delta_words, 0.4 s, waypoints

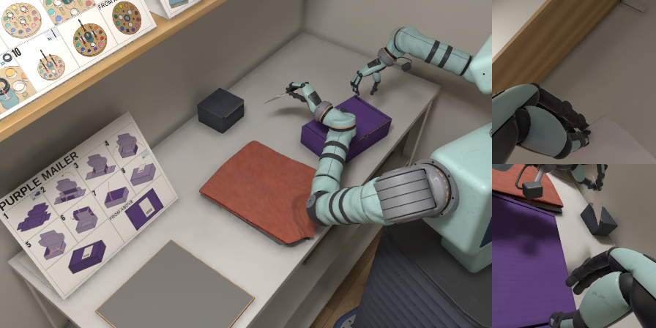R 386 1009 1290, 0 99 -14, -100 0 3, 34, tips 13 16 104, 18 63 105, 4 62 105. L 139 956 1222, -66 44 61, 33 90 -30, 0, tips 12 -35 103, 21 -41 105, 3 -45 105. Base. Camera 1140, 0 72 69, 100 0 0

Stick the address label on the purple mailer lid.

R near 1 tipaway 0 close 1t500499500i499500500m500501500 L right 90 near 10 cw 3t504477488i495514492m501510494 B500500500
